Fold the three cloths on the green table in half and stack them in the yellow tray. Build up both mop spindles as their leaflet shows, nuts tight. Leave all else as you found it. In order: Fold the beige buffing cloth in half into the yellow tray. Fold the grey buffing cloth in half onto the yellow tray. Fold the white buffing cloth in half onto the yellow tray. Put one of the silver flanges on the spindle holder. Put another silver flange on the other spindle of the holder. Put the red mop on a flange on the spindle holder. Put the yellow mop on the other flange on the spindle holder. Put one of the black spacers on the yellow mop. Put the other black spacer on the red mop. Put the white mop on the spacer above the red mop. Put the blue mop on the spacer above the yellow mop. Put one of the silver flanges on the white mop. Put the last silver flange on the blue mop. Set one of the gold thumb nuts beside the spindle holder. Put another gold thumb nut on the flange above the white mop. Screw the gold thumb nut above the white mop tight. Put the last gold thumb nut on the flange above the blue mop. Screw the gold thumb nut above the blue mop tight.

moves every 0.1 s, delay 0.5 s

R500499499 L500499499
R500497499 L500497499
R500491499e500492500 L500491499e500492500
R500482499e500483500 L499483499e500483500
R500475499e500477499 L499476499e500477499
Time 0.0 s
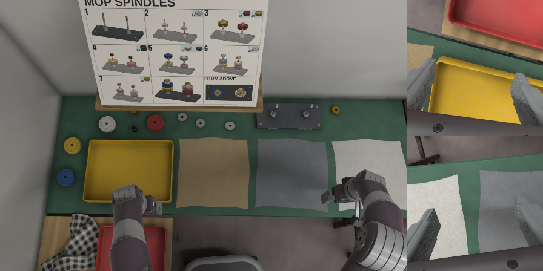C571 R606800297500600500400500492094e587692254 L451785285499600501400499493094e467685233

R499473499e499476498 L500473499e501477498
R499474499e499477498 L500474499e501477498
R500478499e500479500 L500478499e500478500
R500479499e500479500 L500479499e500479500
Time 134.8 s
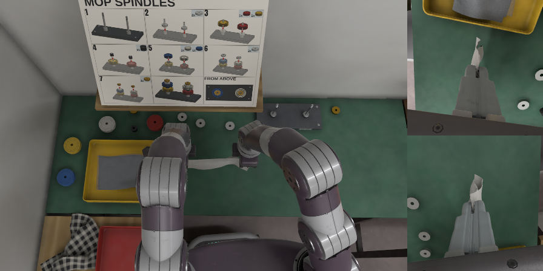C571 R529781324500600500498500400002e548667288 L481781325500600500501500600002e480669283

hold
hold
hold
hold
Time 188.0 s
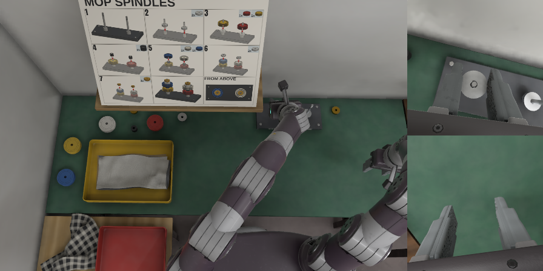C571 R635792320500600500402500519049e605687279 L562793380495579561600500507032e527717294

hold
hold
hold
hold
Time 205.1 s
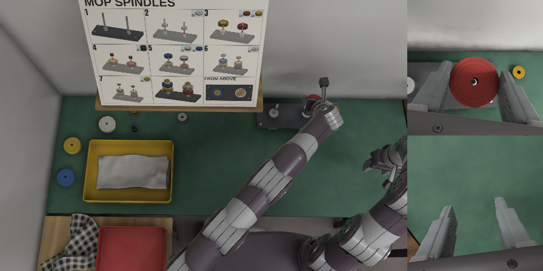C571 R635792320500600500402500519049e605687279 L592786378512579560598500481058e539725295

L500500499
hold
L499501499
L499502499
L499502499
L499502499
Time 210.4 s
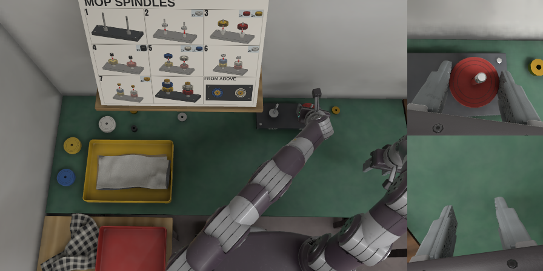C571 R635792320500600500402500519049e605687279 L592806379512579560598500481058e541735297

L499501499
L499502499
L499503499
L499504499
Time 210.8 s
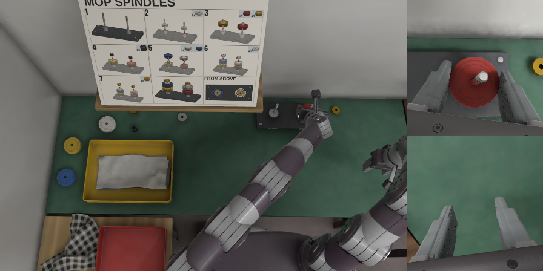C571 R635792320500600500402500519049e605687279 L592808379512579560598500481058e541736297

L499499499500500500500
hold
hold
hold
hold
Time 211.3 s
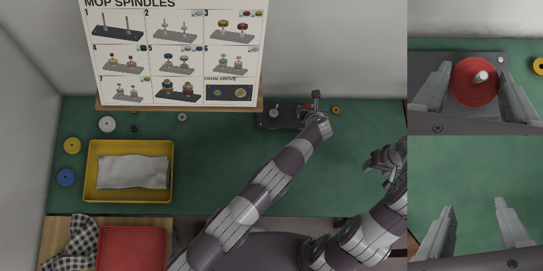C571 R635792320500600500402500519049e605687279 L592808379512579560598500481058e541737297

hold
L499499499500500500520
hold
hold
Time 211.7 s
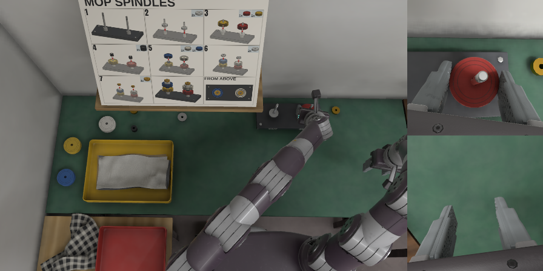C571 R635792320500600500402500519049e605687279 L593808379512579560598500481058e541736297

hold
hold
L498498497
L498498495
L498497491
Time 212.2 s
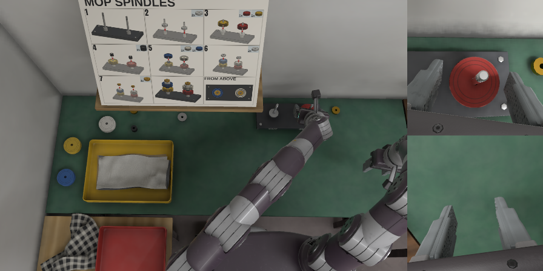C571 R635792320500600500402500519049e605687279 L592808379512579560598500481078e541736297

L497497488
L496495484
L494495481
L490494478
L486494477500499500500
L479494477500498500500
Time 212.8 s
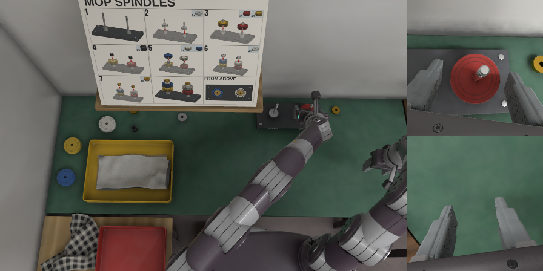C571 R635792320500600500402500519049e605687279 L592807376512579560598500481078e541733296

L472495478500496500500
L465495479499494500500
L458495480499493501500
L453496483500492501500
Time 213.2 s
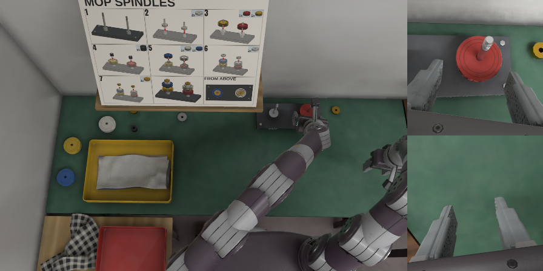C571 R635792320500600500402500519049e605687279 L590806370512579560598500481078e539727292

L449497485500491501500
L447497488499491500500
L446497489499491500500
L445498492500490501500
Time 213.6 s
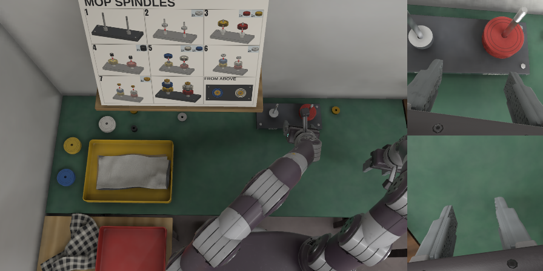C571 R635792320500600500402500519049e605687279 L579804361509579561599499486078e534718286

L445498494500490501500
L445499495500490501500
L445499496500490501500
L445499497500490501500
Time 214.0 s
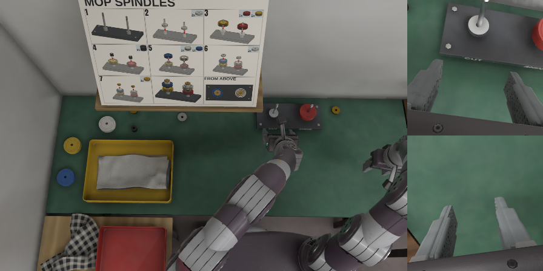C571 R635792320499600500402500519049e605687279 L557802355502579561600499498078e521709280

L445498497500490500500
L445498496500490500500
L445498496500490501500
L445499496500490501500
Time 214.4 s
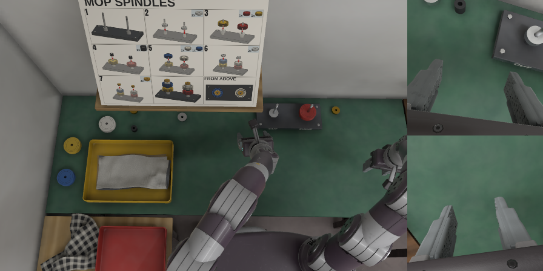C571 R635792320500600500402500519049e605687279 L534802352493579561599499512078e511706277

L445499497500490501500
L445498497500490501500
Re500500500 L445498496500490501500e483496502
L445498496500489500500e483496503
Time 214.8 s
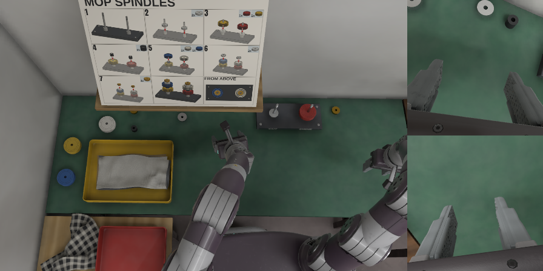C571 R635792320500600500402500519049e605687279 L512802351486579560597499525078e501704275

L446500496500489500500e483498503
L445500497500489501500
L445499497500489501500
L445499497500488501500
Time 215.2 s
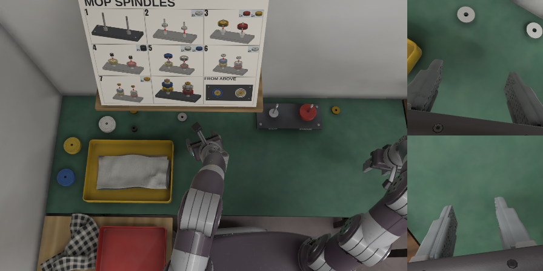C571 R635792320500600500402500519049e605687279 L492802351478579557593500536078e495703273

L445499496500488501500
L445500496500489501500
L445499497501489501500
L444500497501489501500
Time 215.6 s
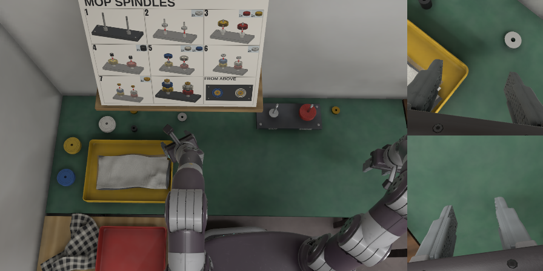C571 R635792320500600500402500519049e605687279 L467802349470579553586500551078e486703275

L445499496500489501500
L446499496500489501500
L448500497500489501500
L450501499500490501500
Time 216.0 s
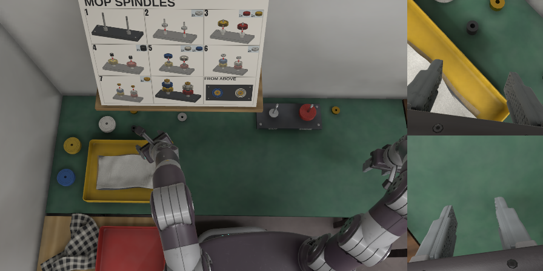C571 R635792320500600500402500519049e605687279 L448802348463579548579500562078e480703277

L454501500500490501500
L457501500501491501500
L460502501501492501500
L463502503500493501500
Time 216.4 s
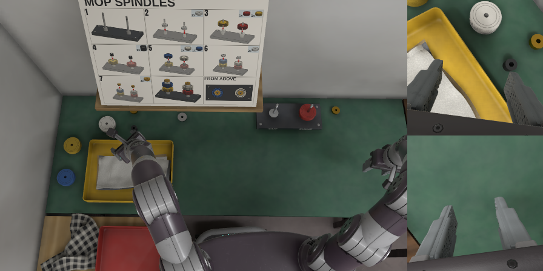C571 R635792320500600500402500519049e605687279 L423802347455579541567500574078e468705283

L465503504500493501500
L466503505500494501500
L466503505501494500500
L469503504501494500500
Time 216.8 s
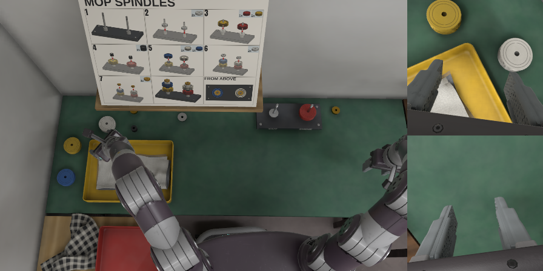C571 R634792320500600500402500519049e605687279 L405804347450579535557500582078e459708287

L472503503500495501500
L477502503500496501500
L482501502500497501500
L487500501500498501500
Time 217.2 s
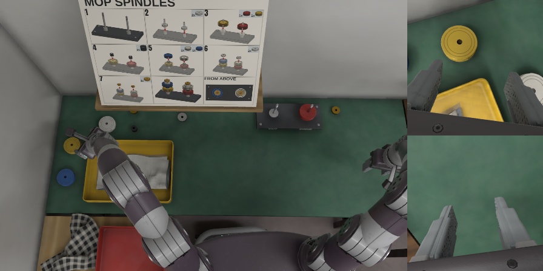C571 R634792320500600500402500519049e605687279 L391806349447579530549500587078e451713292

L492499501
L496499500501499500500
hold
hold
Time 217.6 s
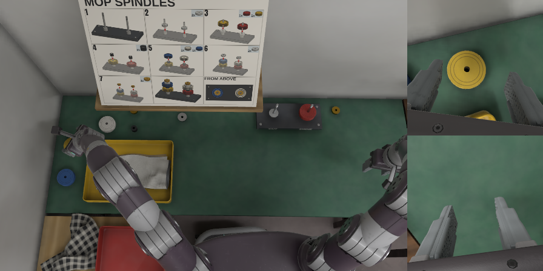C571 R634792320500600500402500519049e605687279 L380807351445579526543500590078e445717295

hold
hold
hold
L502498500
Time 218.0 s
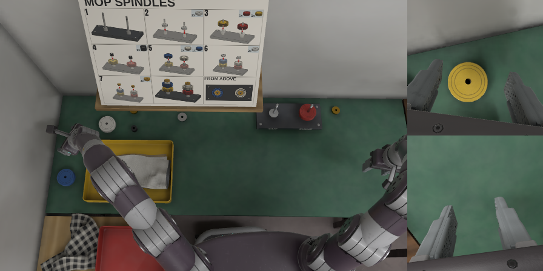C571 R634792320500600500402500519049e605687279 L377808351444579526542500591078e444719295

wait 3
L499501499
L499503498
L498506498
L497508498
